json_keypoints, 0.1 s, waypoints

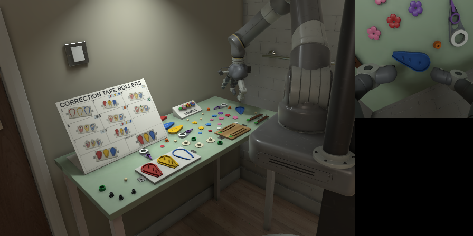R 520 -404 84, 4 -3 -100, 78 -62 5, 48, tips 0 -36 158, 30 125 157, 0 34 161, -30 125 157. Base. Camera -177 801 569, 63 -67 -39, -75 -66 -7
{"arm": {"points": [514.8, -401.1, 204.3, 493.4, -383.5, 82.8, 546.2, -425.4, 86.2], "thumb": [0.0, -36.4, 158.0], "index": [30.3, 125.0, 156.7], "middle": [0.0, 34.4, 160.5], "ring": [-30.3, 124.8, 156.9]}, "base": [0.0, 0.0, 0.000]}

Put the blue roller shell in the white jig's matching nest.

{"arm": {"points": [506.6, -413.7, 152.8, 490.9, -391.3, 31.2, 529.6, -446.5, 34.8], "thumb": [0.0, -36.3, 158.1], "index": [30.3, 124.4, 156.9], "middle": [0.0, 35.0, 160.4], "ring": [-30.3, 123.9, 157.6]}, "base": [-0.5, 0.0, 0.000]}
